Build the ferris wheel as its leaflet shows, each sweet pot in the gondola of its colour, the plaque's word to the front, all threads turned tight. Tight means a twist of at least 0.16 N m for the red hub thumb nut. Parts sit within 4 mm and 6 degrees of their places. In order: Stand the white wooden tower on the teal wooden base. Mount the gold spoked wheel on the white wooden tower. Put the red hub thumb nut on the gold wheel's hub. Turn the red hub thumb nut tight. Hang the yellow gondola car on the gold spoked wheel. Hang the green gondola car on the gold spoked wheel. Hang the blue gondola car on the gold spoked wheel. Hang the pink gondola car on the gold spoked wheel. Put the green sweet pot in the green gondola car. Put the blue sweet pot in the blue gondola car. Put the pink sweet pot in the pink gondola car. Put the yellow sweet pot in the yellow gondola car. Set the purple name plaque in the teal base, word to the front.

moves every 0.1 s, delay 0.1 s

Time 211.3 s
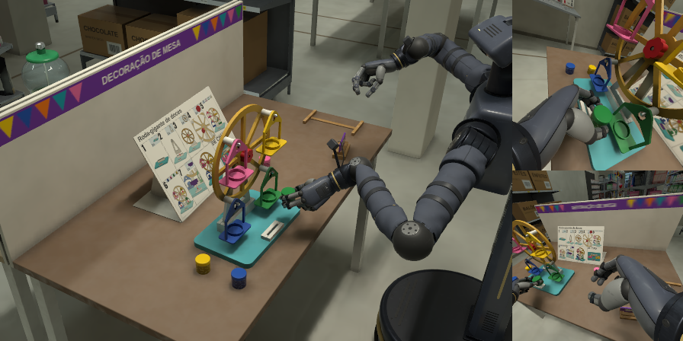C533 R586684656462573443412490547020t515529624i524564626m506564625r490540566l479539559e666675739 L526733580433555550555493583035t515479624i524429626m506429625r490457556l478458551e594711501

L497505514499497505500
L495503507499498503500t500490498
L496502504t500491499i500505499m500504499
L498500502500500501500t500492499
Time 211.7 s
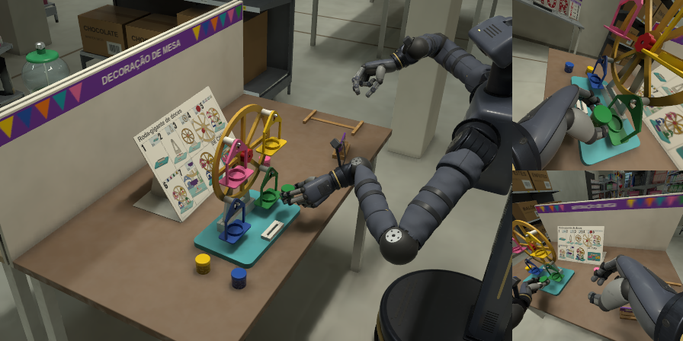C533 R586684656462573443412490547020t515529624i524564626m506564625r490540566l479539559e666675739 L525736586426550544551499586035t515479624i524429626m506428625r490457556l478458551e591722510

hold
hold
L494502503500500499500t501493499i499503499m500503499
L489504506500500498500r500501501
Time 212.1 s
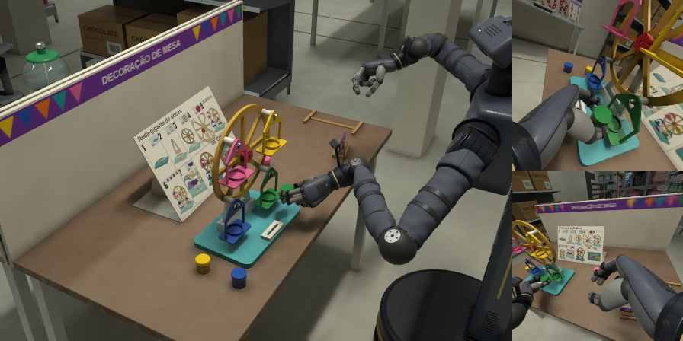C533 R586684656462573443412490547020t515529624i524564626m506564625r490540566l479539559e666675739 L525736587425550544551499586035t514479625i524429625m506428625r490457556l478458551e590723511

L486503508
L486501508t501492498i500504499
L487499508t501490498i500505499m500504499
L487499508t501489498m500505499
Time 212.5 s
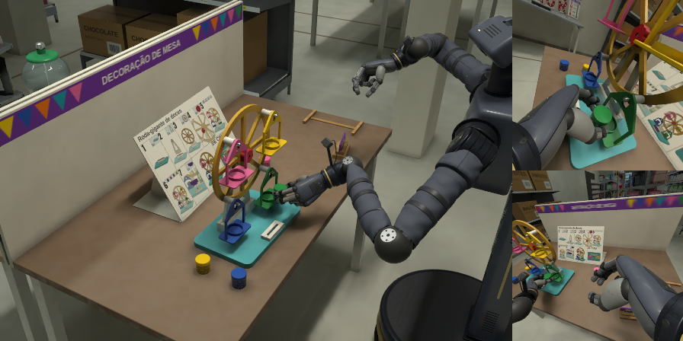C533 R586684656462573443412490547020t515529624i524564626m506564625r490540566l479539559e666675739 L520737589426551544551498586036t515479625i523429625m506428625r490458557l478458551e588725515

L487499508t501486497i499507499m500506498r499499499
L487500508t502484497i499508499m500507498e494500509
L490504506
L493507504
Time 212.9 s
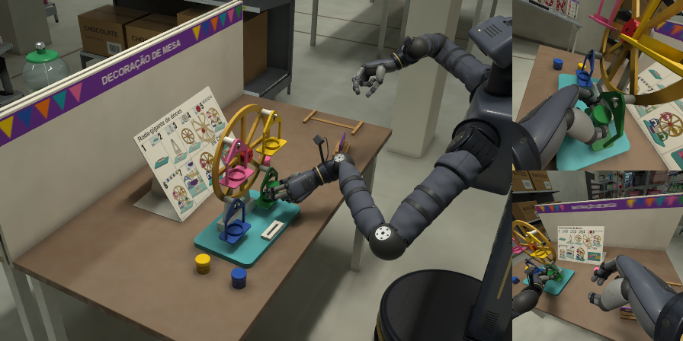C533 R586684656462573443412490547020t515529624i524564626m506564625r490540566l479539559e666675739 L514737593426551544551498586035t515479624i524429625m506428625r490457556l478458551e586726520

L497508502t501487497
L499506501t501488498i499506499m500506499
L501503500t501490498m500505499
Lt501491499i500505499m500504499
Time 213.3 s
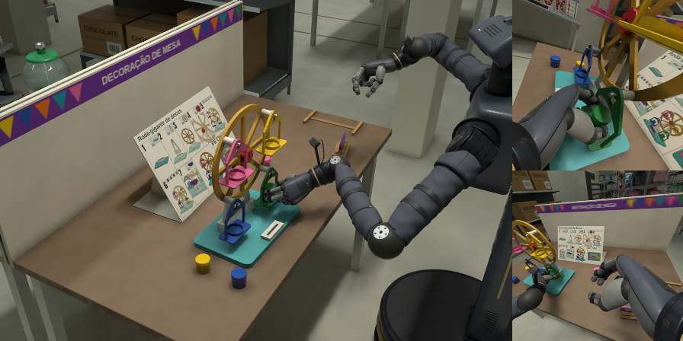C533 R586684656462573443412490547020t515529624i524564626m506564625r490540566l479539559e666675739 L511740594426551544551498586035t515479624i524429625m506429625r489457556l478458551e586727521

hold
L500500500t501492499i500504499
Lt500494499i500503499m500503499
Lt500498500i500501500m500501500
